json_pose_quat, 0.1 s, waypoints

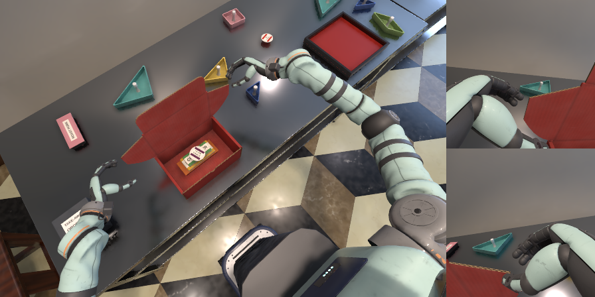R 613 -230 227, 22 82 -53, 97 -26 0, 24, tips 13 21 104, 18 58 105, 3 57 105. L 575 189 212, 19 -81 -56, -98 -22 -2, 66, tips 13 0 104, 18 -78 105, 3 -79 105. Base. Camera 255 93 826, 30 -24 -92, -63 -77 -1
{"right": {"position": [0.613, -0.230, 0.227], "rotation": [0.296, -0.695, -0.531, -0.384], "gripper": 0.024, "thumb": [0.013, 0.021, 0.104], "index": [0.018, 0.058, 0.105], "middle": [0.003, 0.057, 0.105]}, "left": {"position": [0.575, 0.189, 0.212], "rotation": [0.288, 0.686, -0.555, 0.372], "gripper": 0.066, "thumb": [0.013, 0.000, 0.104], "index": [0.018, -0.078, 0.105], "middle": [0.003, -0.079, 0.105]}, "base": [0.000, 0.000, 0.000]}

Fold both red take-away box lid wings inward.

{"right": {"position": [0.614, -0.231, 0.227], "rotation": [0.294, -0.695, -0.534, -0.381], "gripper": 0.025, "thumb": [0.013, 0.020, 0.105]}, "left": {"position": [0.611, 0.191, 0.226], "rotation": [0.293, 0.696, -0.533, 0.382], "thumb": [0.012, 0.000, 0.104], "index": [0.018, -0.077, 0.105], "middle": [0.003, -0.078, 0.105]}}
